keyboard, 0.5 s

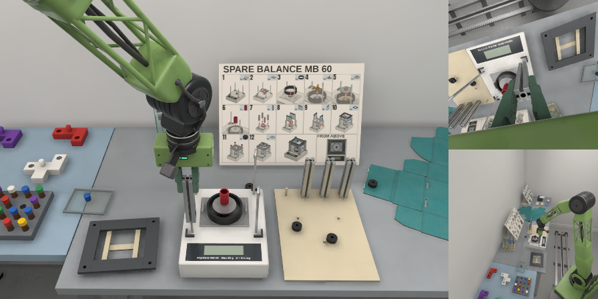R -85 614 607, 0 100 0, -100 0 2, 22. Base. Camera 814, -1 64 77, 100 1 0

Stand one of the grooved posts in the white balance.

> a1 f40 x10
